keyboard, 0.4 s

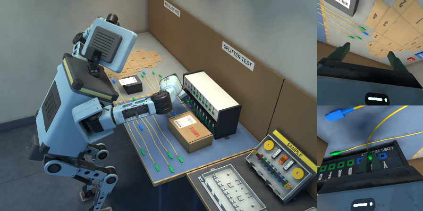R 174 1088 1473, 45 87 20, -38 -1 92, 11. L -241 873 1848, 30 92 25, -65 0 76, 110. Base. Camera 1149, 0 61 80, 100 0 0

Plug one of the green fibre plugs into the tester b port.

R> d8 r1 w2 x11
